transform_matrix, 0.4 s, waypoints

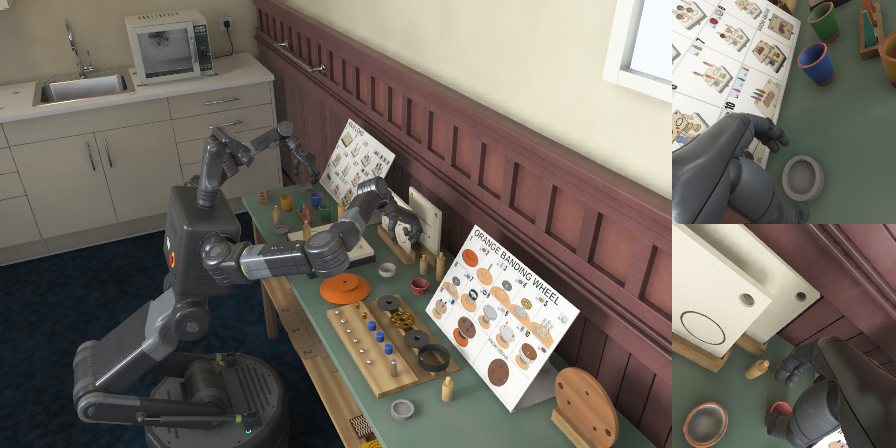R 645 -236 149, -1 -4 -100, 100 -9 -1, 37, tips 15 21 124, 24 73 125, 6 73 125, -10 41 66, -21 39 60. L 571 506 45, 0 0 -100, -57 82 0, 69, tips 15 -5 124, 24 -89 125, 6 -89 125, -10 -41 66, -22 -39 60. Base. Camera -83 -1591 1120, 30 81 -51, 93 -37 -4
right matrix: 0.089 0.996 -0.013 0.645 0.995 -0.089 -0.039 -0.236 -0.040 -0.009 -0.999 0.149; gripper: 0.037; thumb: 0.015 0.021 0.124; index: 0.024 0.073 0.125; middle: 0.006 0.073 0.125; ring: -0.010 0.041 0.066; little: -0.021 0.039 0.060
left matrix: -0.819 -0.574 -0.002 0.571 -0.574 0.819 0.000 0.506 0.001 0.001 -1.000 0.045; gripper: 0.069; thumb: 0.015 -0.005 0.124; index: 0.024 -0.089 0.125; middle: 0.006 -0.089 0.125; ring: -0.010 -0.041 0.066; little: -0.022 -0.039 0.060
base: 0.000 0.000 0.000

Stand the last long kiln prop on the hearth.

right matrix: 0.089 0.996 -0.005 0.746 0.996 -0.089 0.000 -0.293 -0.001 -0.005 -1.000 0.127; thumb: 0.015 0.020 0.124; ring: -0.010 0.040 0.065
left matrix: -0.819 -0.574 -0.002 0.571 -0.574 0.819 0.000 0.506 0.002 0.001 -1.000 0.045; thumb: 0.015 -0.004 0.124; middle: 0.006 -0.088 0.125; little: -0.022 -0.039 0.059
